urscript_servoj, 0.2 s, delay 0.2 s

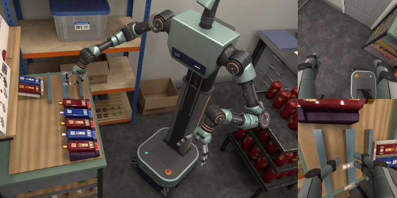R joints -6 51 84 39 -57 30, 473 -590 108, 38 -22 -90, 78 -45 44, 30, tips 0 -24 146, 12 23 147, -12 23 147. L joints -10 41 137 32 -92 119, 421 309 252, 43 0 -90, 0 -100 0, 126, tips 0 75 145, 12 -74 147, -12 -74 147. Torso joints 825. Base. Camera 1190 547 1331, -58 -41 -71, -67 73 13
servoj([-0.1050, 0.8943, 1.4620, 0.6766, -0.9932, 0.5298]) # right
rq_move(195) # right
set_thumb([0.000, -0.024, 0.146]) # right
set_index([0.012, 0.023, 0.147]) # right
set_middle([-0.012, 0.023, 0.147]) # right
servoj([-0.1812, 0.7125, 2.3881, 0.5579, -1.6124, 2.0715]) # left
rq_move(0) # left
set_thumb([0.000, 0.075, 0.145]) # left
set_index([0.012, -0.074, 0.147]) # left
set_middle([-0.012, -0.074, 0.147]) # left
set_torso([0.825])
set_base([0.000, 0.000, 0.0000])

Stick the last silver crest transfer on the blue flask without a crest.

servoj([-0.1234, 0.9109, 1.2607, 0.7917, -0.7983, 0.3678]) # right
rq_move(194) # right
set_index([0.012, 0.023, 0.146]) # right
set_middle([-0.012, 0.023, 0.146]) # right
servoj([-0.1810, 0.7130, 2.3867, 0.5582, -1.6118, 2.0713]) # left
set_base([0.000, 0.000, -0.0002])
